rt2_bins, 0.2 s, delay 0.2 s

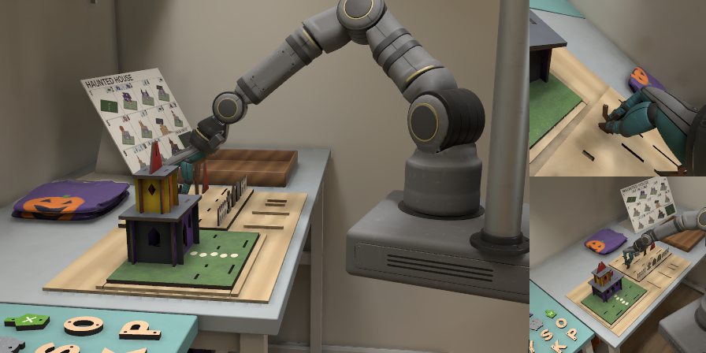R 571 74 58, -4 13 -99, 96 29 0, 0, tips 13 31 105, 18 43 106, 4 45 106. Base. Camera -150 1154 415, 42 -87 -23, -90 -43 -1

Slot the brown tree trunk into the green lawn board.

0 128 128 129 128 128 128 255 128 128 128 128 128 128 128 128 128 128 128 128
